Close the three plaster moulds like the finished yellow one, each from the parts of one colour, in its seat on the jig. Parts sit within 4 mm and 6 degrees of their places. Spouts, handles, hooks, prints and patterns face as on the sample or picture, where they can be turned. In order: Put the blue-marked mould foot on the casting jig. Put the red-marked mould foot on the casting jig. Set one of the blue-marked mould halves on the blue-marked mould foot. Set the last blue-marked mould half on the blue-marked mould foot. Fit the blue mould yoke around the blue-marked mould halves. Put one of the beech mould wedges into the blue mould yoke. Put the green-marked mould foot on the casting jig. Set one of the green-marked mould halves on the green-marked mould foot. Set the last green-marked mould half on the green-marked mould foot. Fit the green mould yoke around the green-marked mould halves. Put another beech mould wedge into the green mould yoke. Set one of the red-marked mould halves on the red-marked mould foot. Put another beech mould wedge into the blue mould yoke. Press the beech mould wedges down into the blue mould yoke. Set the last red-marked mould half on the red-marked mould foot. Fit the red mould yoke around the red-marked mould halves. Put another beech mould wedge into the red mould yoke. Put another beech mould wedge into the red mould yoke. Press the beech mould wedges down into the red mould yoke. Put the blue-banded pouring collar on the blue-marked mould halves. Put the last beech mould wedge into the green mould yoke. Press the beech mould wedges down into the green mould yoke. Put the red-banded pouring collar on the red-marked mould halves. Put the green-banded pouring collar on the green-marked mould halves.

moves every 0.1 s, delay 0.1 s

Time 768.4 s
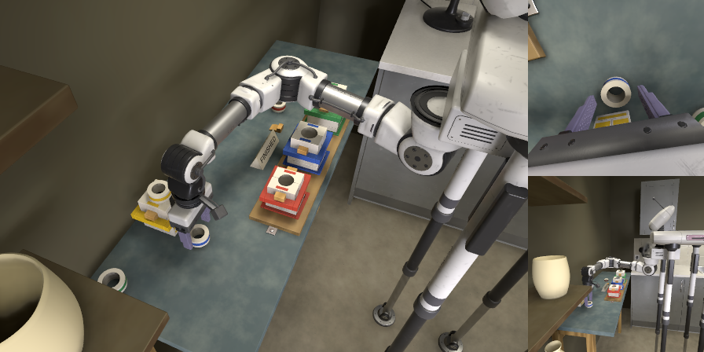C548 R462702386500600500461500408068e516645459

hold
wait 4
R500500500500500500460
R500500500500500500460
R500500500500500500460
hold
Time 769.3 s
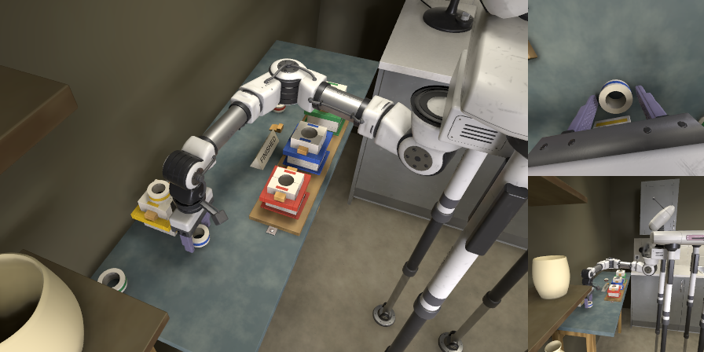C548 R462705386500600500461500408068e516646459

R500500500500500500460
R500500500500500500490
R500500500500500500490
R500500500500500500490
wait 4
R500489500
R502476502
R511465511
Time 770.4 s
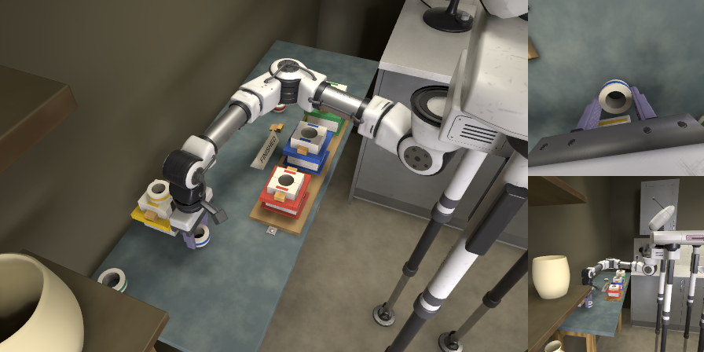C548 R462704386500600500461500408050e516645459

R521460521
R531464531
R539472538
R543479542
R544483543
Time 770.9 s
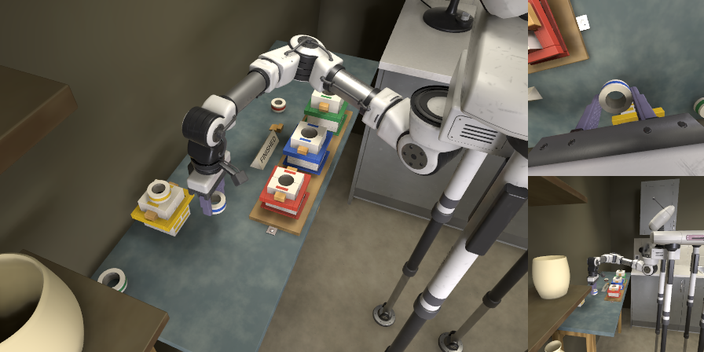C548 R475685399499600500461500408050e528636472

R544485544
R544486544
R544487544e561491527
R545487544e567488523
R545487544e568494518
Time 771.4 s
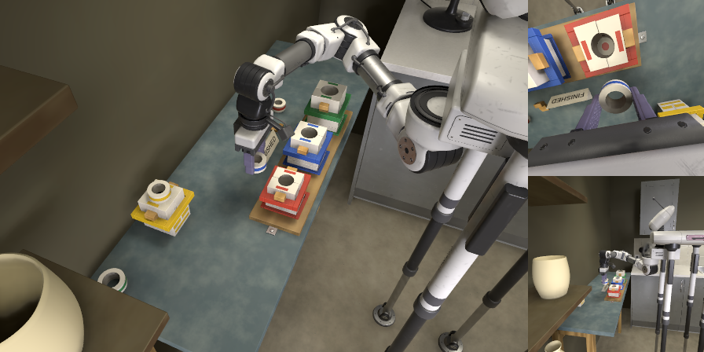C548 R499677423499600500461500408050e557633490

R544488544e573489511
R544490544e575492505
R543493542e575491498
R534500534e560496495
R523505523e539504496
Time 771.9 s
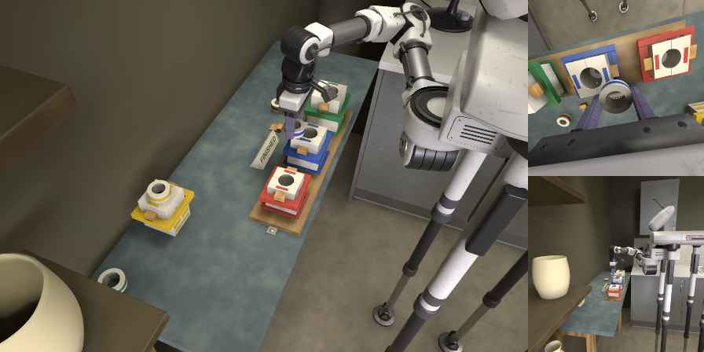C548 R523671446499600500461500408050e597629496

R511505512
R503502504
hold
hold
R503506498
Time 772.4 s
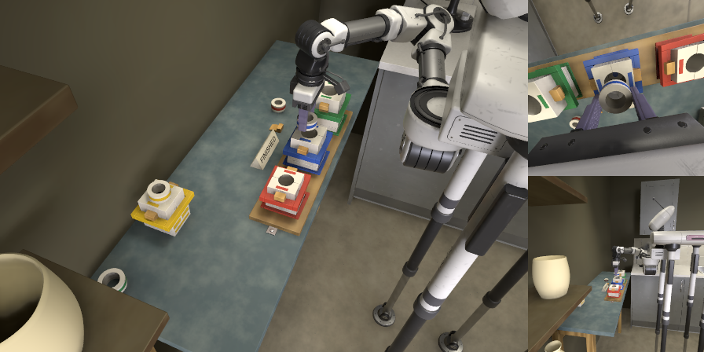C548 R529673452500600500461500408050e607630495

R506511497
R505512497
R503510498
R501508499
R500507500
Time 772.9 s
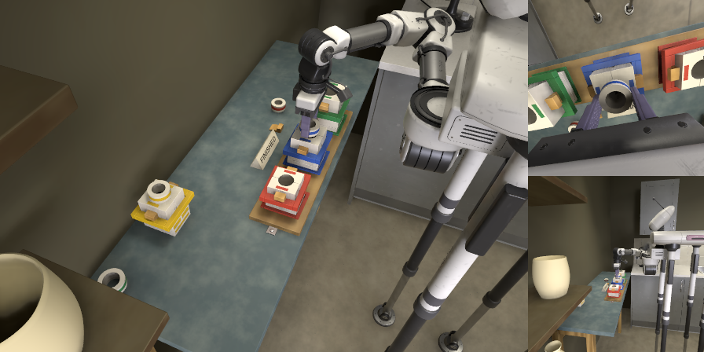C548 R531677451500600500461500408050e609632495

R500504500
hold
hold
R500501500500500500518
hold
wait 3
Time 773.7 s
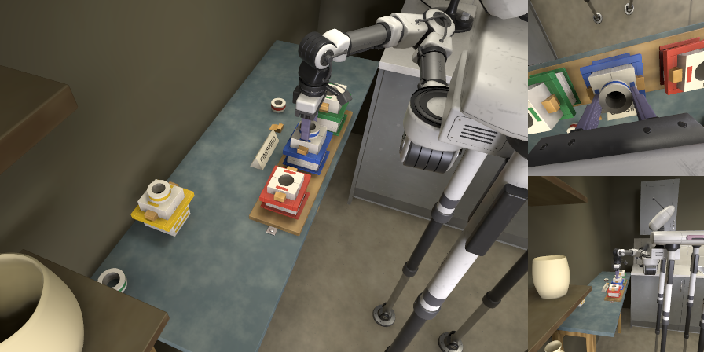C548 R531679451500600500461500408051e609633495

hold
hold
hold
R500494500
R500487500
R500484500
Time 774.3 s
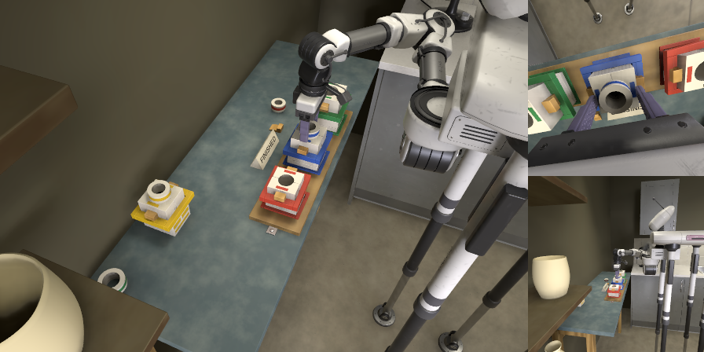C548 R531679451500600500461500408068e609633495

R500485500
R500491500
R500497500
hold
hold
